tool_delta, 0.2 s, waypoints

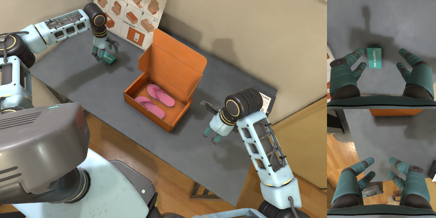R 243 602 213, 0 100 0, 59 0 81, 30, tips 19 -23 131, 19 23 131, -19 23 131, -19 -23 131. L -204 715 633, 4 100 3, -53 4 -84, 74, tips 19 45 131, 19 -45 131, -19 -45 131, -19 45 131. Base. Camera 1564, 9 90 44, 99 -11 0

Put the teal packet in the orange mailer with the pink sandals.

R500500500500500500501t500501500i500500500m500501500r500500500 L454471515496499499501t500500501i500500500m500500500r500500500 B500500500
